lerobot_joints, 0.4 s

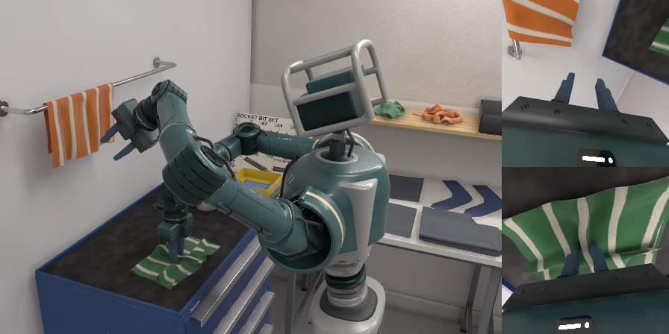R joints 94 8 -109 82 -83 73 77, 465 15 174, -1 0 -100, -8 -100 0, 22. L joints 149 46 -116 107 -89 70 149, 515 203 565, 76 -1 -65, -65 1 -76, 40. Torso joints 478. Base. Camera -194 1126 973, 34 -86 -37, -93 -37 2
{"right_j1.pos": 93.9, "right_j2.pos": 7.9, "right_j3.pos": -108.6, "right_j4.pos": 81.6, "right_j5.pos": -82.8, "right_j6.pos": 72.7, "right_j7.pos": 76.6, "right_grip.pos": 20, "left_j1.pos": 149.0, "left_j2.pos": 45.6, "left_j3.pos": -115.8, "left_j4.pos": 106.9, "left_j5.pos": -88.7, "left_j6.pos": 69.7, "left_j7.pos": 149.1, "left_grip.pos": 36, "t1.pos": 478.4, "forward.pos": 0.0, "left.pos": 0.0, "turn_left.pos": 0.0}

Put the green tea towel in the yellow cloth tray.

{"right_j1.pos": 93.5, "right_j2.pos": 7.8, "right_j3.pos": -108.8, "right_j4.pos": 81.4, "right_j5.pos": -83.0, "right_j6.pos": 72.3, "right_j7.pos": 76.6, "right_grip.pos": 16, "left_j1.pos": 148.9, "left_j2.pos": 45.5, "left_j3.pos": -115.8, "left_j4.pos": 106.7, "left_j5.pos": -88.6, "left_j6.pos": 69.7, "left_j7.pos": 149.0, "left_grip.pos": 36, "t1.pos": 478.1, "forward.pos": -0.1, "left.pos": -0.1, "turn_left.pos": 0.0}
